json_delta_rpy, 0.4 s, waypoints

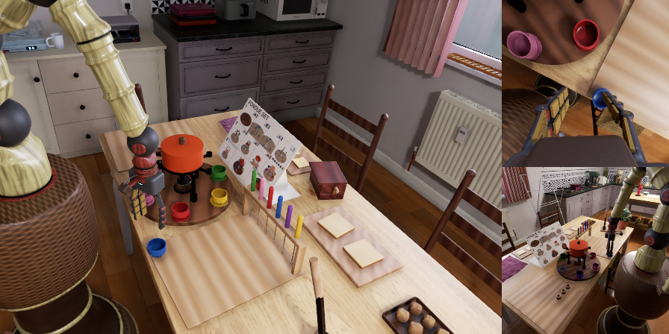R 264 -275 107, 0 1 -100, 18 -98 -1, 74. Base. Camera -231 -1028 927, 65 50 -57, 65 -75 7

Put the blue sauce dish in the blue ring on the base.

{"arm": {"position": {"x": -24.2, "y": -52.5, "z": -15.4}, "rotation": {"roll": -0.4, "pitch": 0.3, "yaw": 0.5}}, "base": {"forward": 0.0, "left": -0.1, "turn_left": 0.0}}
